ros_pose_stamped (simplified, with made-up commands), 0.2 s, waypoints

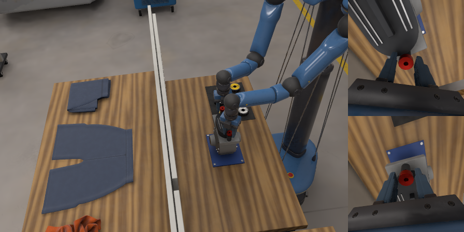R 519 -121 241, 0 0 -100, -82 58 0, 38. L 610 34 241, 0 0 -100, -40 92 0, 38. Base. Camera 1453 851 1582, -37 -59 -72, -80 59 -7
right_pose: {position: {x: 0.5190, y: -0.1210, z: 0.2410}, orientation: {x: 0.459, y: -0.888, z: -0.001, w: 0.001}}
right_gripper: {position: 0.0382}
left_pose: {position: {x: 0.6104, y: 0.0342, z: 0.2411}, orientation: {x: -0.202, y: 0.979, z: 0.000, w: 0.001}}
left_gripper: {position: 0.0379}
base: {forward: 0.0000, left: 0.0000, turn_left: 0.000}

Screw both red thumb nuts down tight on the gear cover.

right_pose: {position: {x: 0.5191, y: -0.1211, z: 0.2408}, orientation: {x: 0.795, y: -0.607, z: -0.001, w: 0.002}}
left_pose: {position: {x: 0.6103, y: 0.0340, z: 0.2406}, orientation: {x: -0.603, y: 0.798, z: 0.000, w: 0.001}}
left_gripper: {position: 0.0389}
base: {forward: 0.0002, left: -0.0001, turn_left: 0.000}
